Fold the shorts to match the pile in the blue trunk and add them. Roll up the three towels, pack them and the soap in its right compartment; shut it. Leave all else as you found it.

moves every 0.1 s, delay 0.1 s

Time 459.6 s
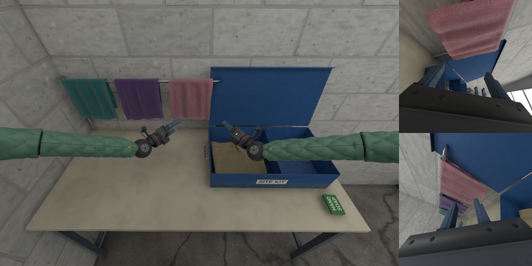C544 R532642416446496584550579536045e659582318 L469648419563502578536410474093e341581319 E500543

R479499512501511513510e469526522 L489501509502492491505
R479499512502511513500e466527522 L490500508502491490500
R480498511502511512509e466527520 L490499507502491490500
R480499511502511513500e464530518 L491499507502491490500
R480498511502511513509e463530517 L490500508502491490505
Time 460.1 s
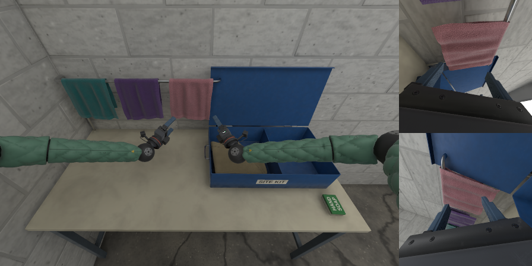C544 R521642422464484592537588530073e645595326 L464649423550490586524406476098e344589318 E500543

R481499511502511512500e462529516 L491500508502491490500
R481500511502511512510e460528515 L490500507502492491500
R481500512502511513500 L490500507501492491500
R480500511501511513509 L490500508502491490505
R481500510501511513500 L491501507502491490500
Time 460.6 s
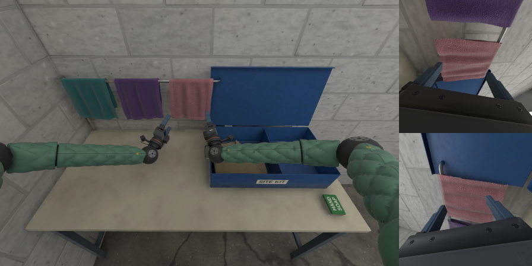C544 R511643429487475596522594527092e628609333 L458650428534480592511404475103e347596318 E500543

R482501510502510513509 L491500508502491490500
R484503511502509511500 L493501508501492492500e515514508
R486506511501508509500e460518508 L496504509501493493500e517513510
R491512512501506507500e466514506 L501507513501495495500
R496516513501504505500 L505509515501497497500
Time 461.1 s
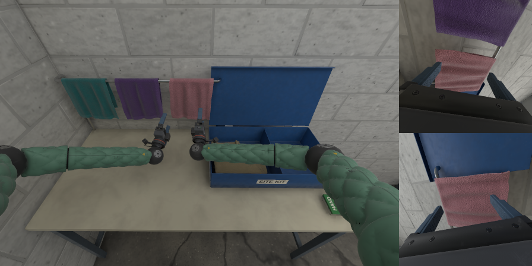C544 R502645435509473596507596527110e609620337 L454651433517474595499404474108e353603320 E500543

R500522514 L510511518
R502525515 L511513519
R503527515 L513514519
R503524514e480507502 L512513517
R502514508 L509507510
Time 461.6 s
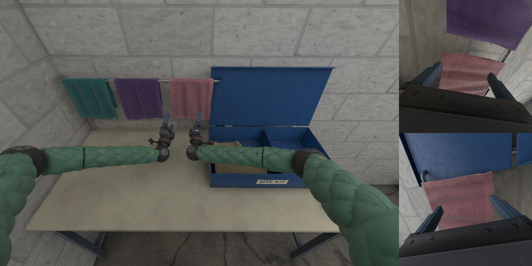C544 R501657443514472595504596528110e599626337 L458658442513472595497404473108e362610325 E500543

R501503502 L503501503
hold
hold
hold
hold
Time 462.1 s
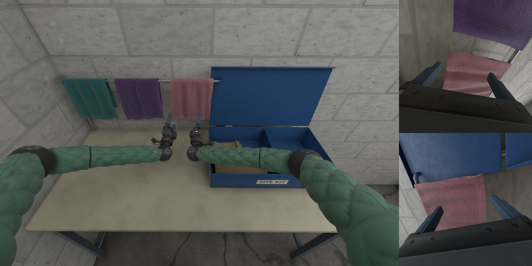C544 R501661445513472595504596528110e597627337 L460661445513473595497404473108e365611326 E500543

R502499500 L503499500
hold
R502498499
hold
L501498498500500499500
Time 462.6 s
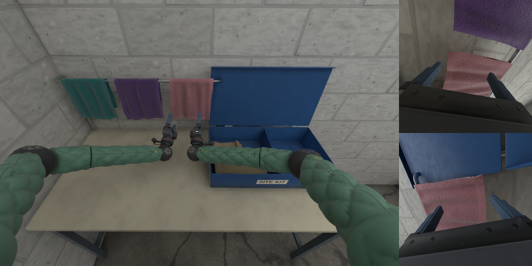C544 R502661446513472595504596527110e597627337 L460661446513473595497404473108e366611326 E500543

hold
R502498503 L503497504500500500500e511500508
R505498511 L505495515e517499513
R507497517 L506494525e521500515
R508497520 L506495528e523502515
